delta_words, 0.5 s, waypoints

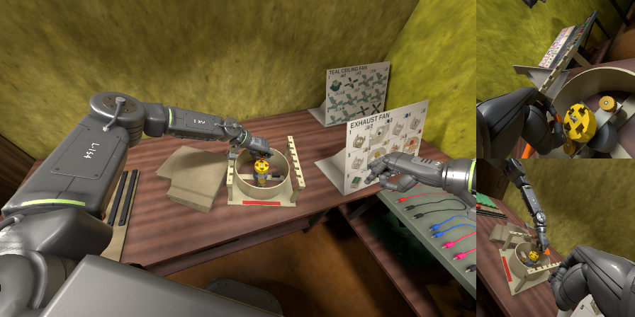R 309 331 218, -26 95 16, -50 -27 82, 0, tips 18 37 68, 14 40 105, 5 37 63, -9 34 55, -19 32 50. L 98 502 441, 24 96 16, -97 23 9, 5, tips 15 -27 90, 15 -50 91, 6 -38 52, -9 -36 47, -18 -35 43. Base. Head 14 49. Camera 1413, 0 75 66, 100 0 0

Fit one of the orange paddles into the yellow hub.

R right 0t500500501i500500500m500500500r500500501l500500501 L left 1 down 8 tipaway 0 close 5t501493497i501507497m500500500r500500500l500500500 B500500500
